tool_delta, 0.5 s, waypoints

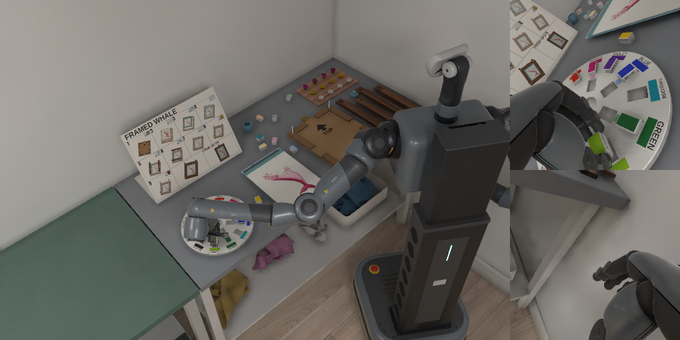R 626 1523 1422, -1 100 1, 28 -1 96, 96, tips 17 -13 122, 29 106 123, 6 107 125, -18 107 121. L -280 1408 1033, 1 100 0, -4 0 -100, 25, tips 17 -26 123, 25 -68 125, 6 -68 124, -14 -43 57. Base. Camera 2252, -7 72 69, 100 10 0

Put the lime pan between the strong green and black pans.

R500500500t500500500m500500500r500500500 L501502508500500500486t501485496i499508498m500507498r500500500 B500500500
